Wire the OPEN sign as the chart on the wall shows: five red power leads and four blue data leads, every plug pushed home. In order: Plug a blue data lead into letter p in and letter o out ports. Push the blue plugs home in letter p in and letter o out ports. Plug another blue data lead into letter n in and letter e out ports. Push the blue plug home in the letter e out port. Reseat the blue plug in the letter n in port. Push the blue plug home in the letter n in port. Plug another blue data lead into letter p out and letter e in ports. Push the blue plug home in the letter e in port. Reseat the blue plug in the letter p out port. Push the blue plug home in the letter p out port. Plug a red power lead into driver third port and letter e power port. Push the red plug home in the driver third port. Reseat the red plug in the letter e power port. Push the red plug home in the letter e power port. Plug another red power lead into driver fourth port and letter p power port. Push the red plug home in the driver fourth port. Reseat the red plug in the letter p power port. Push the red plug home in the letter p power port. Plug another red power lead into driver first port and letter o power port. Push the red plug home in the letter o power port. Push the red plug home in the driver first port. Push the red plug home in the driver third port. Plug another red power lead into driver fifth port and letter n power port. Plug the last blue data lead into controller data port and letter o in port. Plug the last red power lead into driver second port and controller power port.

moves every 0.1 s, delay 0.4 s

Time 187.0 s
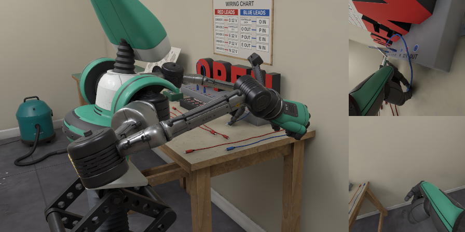C518 R569580467502571570600500496012t515528624i515566625m506544574r490540566l478539559e466570410 L558639650458590512494510401001t513466624i516444625m507456565r490459557l479459552e494577622

R499499501 L497469510499501486500t504488497i502508497r499499499
R499500501 L496470513499501484500t504487496i502510496
R500500502 L496473514499501484500t503491497i501506498
L497477514499501484500t503490497i501508497r500499500
R500500501 L496480515499501483500t502492498i500507498e470490520
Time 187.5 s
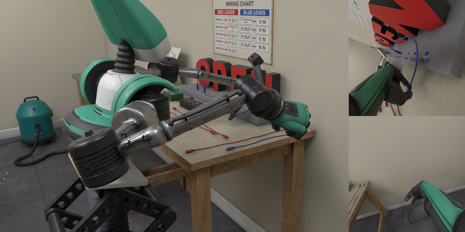C518 R569580467502571570600500496012t515528624i515566625m506544574r490540566l478539559e466570410 L558630653472595512494511401001t513466624i516444625m507455563r490458556l478458551e487570631

L496482515499502483500t502493498m500500501r500500501
R499499501 L496483514499502483500i501506498l500500501
L497484514499501483500i501507498
R500500501 L497486514499501483500m500500501r500500501
L497487514499502483500
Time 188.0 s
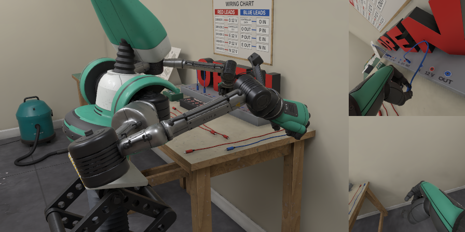C518 R569580468502571570600500496012t515528624i515566625m506544574r490540566l478539559e466570410 L557619660500599511495511401001t514466624i516443626m507455563r490457556l478458551e474565641

R500500501 L497489514499502483500
L498490514499501483500
R500500501 L499491515499501483500
R500500501 L499493515499502483500
R500500501 L500494514500502483500t501492498e479503503
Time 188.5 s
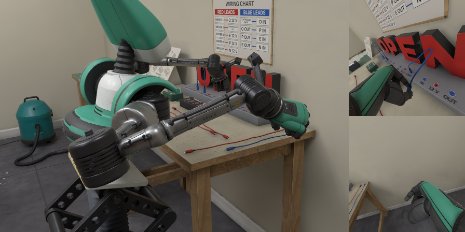C518 R569580468502571570600500496012t515528624i515566625m506544574r490540566l478539559e466570410 L557611668532594509496511401002t514466624i516443626m507455564r490458557l478458552e457565649

R500499501 L502496514500501483500
R500500501 L504500513499501483500
R500501501 L505505512499501485500i501508497
L506506509499501488500t502490498i502509497
R500499501 L506507505500501492500t502492498i501508498m500500499r500500499
